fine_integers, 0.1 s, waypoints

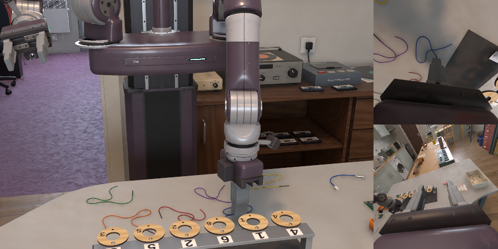R 391 -330 1118, 95 8 -29, 3 -98 -19, 54. L 530 84 809, 2 0 -100, 97 23 2, 0. Base. Camera 1310 -164 1303, -92 16 -35, 17 98 0
39114,-32991,111769,-23931,1304,-17592,5400,52989,8355,80945,19403,24548,147,0,0,0,0

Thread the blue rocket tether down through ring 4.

41708,-28698,109452,-24071,-147,-16020,1687,53567,9216,83820,21241,21779,1048,0,-2,-12,0
